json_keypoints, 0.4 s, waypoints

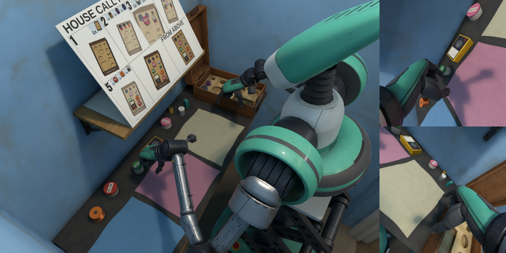R 381 -179 113, 1 -1 -100, 93 36 0, 63, tips 15 -7 124, 15 99 125, 6 44 74, -10 40 66, -22 39 60. L 444 261 86, 4 26 -96, -99 16 0, 18, tips 15 -24 124, 15 -70 125, 6 -43 74, -10 -40 66, -21 -39 60. Base. Camera 7 572 912, 41 -51 -76, -80 -60 -3
{"right": {"points": [380.7, -178.4, 233.5, 342.5, -194.5, 113.4, 420.1, -164.4, 113.5], "thumb": [15.2, -6.8, 124.1], "index": [15.5, 99.2, 125.1], "middle": [6.4, 43.7, 74.4], "ring": [-10.0, 40.0, 66.4], "little": [-21.8, 39.1, 60.1]}, "left": {"points": [439.9, 229.6, 201.3, 425.6, 264.0, 85.6, 463.3, 257.8, 85.4], "thumb": [15.1, -23.5, 124.3], "index": [15.5, -70.1, 125.1], "middle": [6.2, -43.2, 74.2], "ring": [-9.8, -39.9, 65.9], "little": [-21.3, -38.7, 59.5]}, "base": [0.0, 0.0, 0.000]}

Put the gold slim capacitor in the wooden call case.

{"right": {"points": [394.1, -163.4, 230.5, 379.1, -181.0, 109.7, 426.4, -154.8, 112.1], "thumb": [15.4, 14.3, 124.4], "index": [15.5, 78.3, 125.2], "middle": [6.3, 43.5, 74.9], "ring": [-10.1, 40.1, 66.2], "little": [-21.6, 39.4, 59.9]}, "left": {"points": [440.0, 229.6, 201.2, 425.7, 264.0, 85.5, 463.4, 257.8, 85.3], "thumb": [15.2, -23.5, 124.3], "index": [15.3, -70.1, 125.3], "middle": [6.2, -43.3, 74.4], "ring": [-9.9, -40.1, 65.2], "little": [-21.1, -38.8, 59.1]}, "base": [-0.1, 0.0, 0.001]}
